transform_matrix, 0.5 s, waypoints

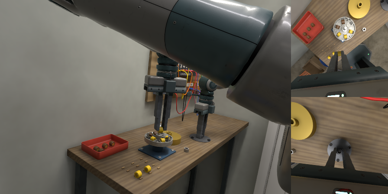R 466 -374 16, 0 0 -100, -3 -100 0, 24. L 463 6 141, 0 0 -100, -57 -82 0, 14. Base. Camera 125 545 349, 60 -78 -18, -78 -62 9
right matrix: 1.000 -0.029 0.003 0.466 -0.029 -1.000 0.001 -0.374 0.003 -0.001 -1.000 0.016; gripper: 0.024
left matrix: 0.820 -0.573 0.002 0.463 -0.573 -0.820 -0.005 0.006 0.005 0.002 -1.000 0.141; gripper: 0.014
base: 0.000 0.000 0.000

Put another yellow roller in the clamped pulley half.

right matrix: 1.000 -0.029 0.002 0.466 -0.029 -1.000 0.001 -0.374 0.002 -0.001 -1.000 0.015; gripper: 0.000
left matrix: 0.050 -0.999 0.002 0.514 -0.999 -0.050 0.001 -0.104 -0.001 -0.002 -1.000 0.150; gripper: 0.011
